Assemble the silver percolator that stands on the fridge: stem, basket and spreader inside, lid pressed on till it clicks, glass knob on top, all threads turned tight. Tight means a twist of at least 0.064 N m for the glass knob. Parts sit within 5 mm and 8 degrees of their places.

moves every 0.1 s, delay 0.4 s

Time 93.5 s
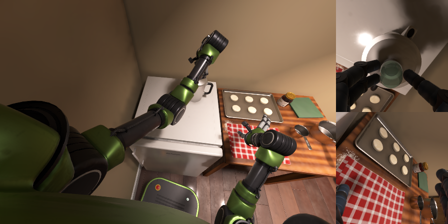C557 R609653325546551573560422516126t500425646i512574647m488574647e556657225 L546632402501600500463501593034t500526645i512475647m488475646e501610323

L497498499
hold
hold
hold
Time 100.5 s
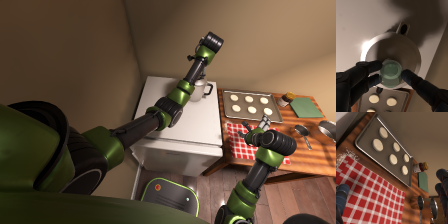C557 R609653325546551573561422517126t500425646i512574647m488574647e556657225 L546633402500600500501500600029t500523645i512477646m488477646e498614322

L494464492
L487464482
L480468471
L473478461
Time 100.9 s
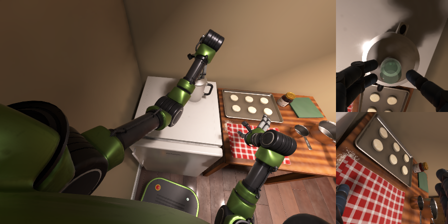C557 R609653325546551573561422517126t500425646i512574647m488574647e556657225 L546629402500600500502500600046t500532645i512469647m488469646e499612323

L471486456499500501500
L473494459
L478497468
L486500480
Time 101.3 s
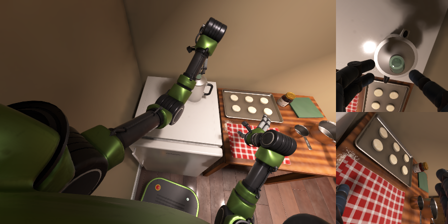C557 R609653325546551573561422516126t500425646i512574647m488574647e555657225 L543617397500600501502499600051t500535646i512466647m488466647e499612323

hold
hold
hold
L499499499
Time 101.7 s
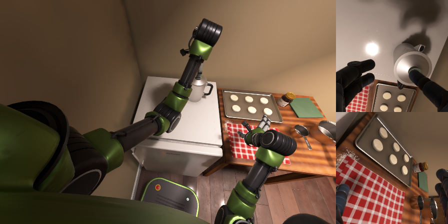C557 R609653325546551573561422516126t500425646i512574647m488574647e556657225 L534613383500600501502499600051t500535646i512466647m488466647e496620318

hold
hold
hold
hold
